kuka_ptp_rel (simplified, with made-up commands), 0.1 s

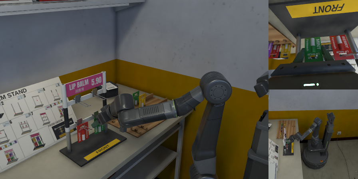R joints -35 8 98 -42 42 62, 542 153 100, 73 -4 -68, 6 100 1, 59. Torso joints 163. Base. Camera -225 885 708, 56 -73 -38, -79 -61 1

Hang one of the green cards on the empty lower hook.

PTP_REL {A1 -0.01, A2 0.03, A3 0.08, A4 -0.07, A5 -0.06, A6 0.10}
GRIP(73.6)
